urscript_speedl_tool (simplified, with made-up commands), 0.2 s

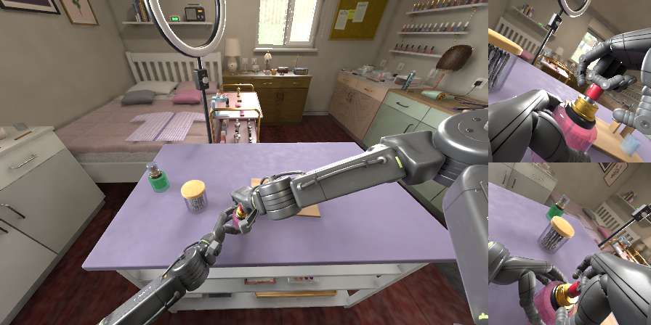R -6 417 288, -5 100 6, -58 -8 81, 30, tips 13 10 91, 13 69 91, 5 36 62, -8 33 56, -18 33 50. L 2 472 303, 91 23 35, 33 10 -94, 56, tips 12 -5 104, 16 -73 105, 3 -73 105, -11 -73 102, -24 -70 92. Base. Camera 521, 0 62 78, 100 0 0

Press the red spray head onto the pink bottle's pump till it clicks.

right: speedl(in_tool([0.000, 0.002, -0.043, 0.00, 0.00, 0.00]), a=5)
right: rq_move(154)
right: set_thumb([0.000, 0.000, 0.000])
right: set_index([0.000, 0.000, 0.000])
right: set_middle([0.000, 0.000, 0.000])
right: set_ring([0.000, 0.000, 0.000])
right: set_little([0.000, 0.000, 0.000])
left: speedl(in_tool([-0.006, 0.000, 0.002, 0.00, 0.00, 0.00]), a=5)
left: rq_move(125)
left: set_thumb([0.002, 0.005, 0.000])
left: set_index([0.000, 0.000, 0.000])
left: set_middle([0.000, 0.000, 0.000])
left: set_ring([0.000, 0.000, 0.000])
left: set_little([0.000, 0.000, 0.000])
set_base([0.000, 0.000, 0.00])
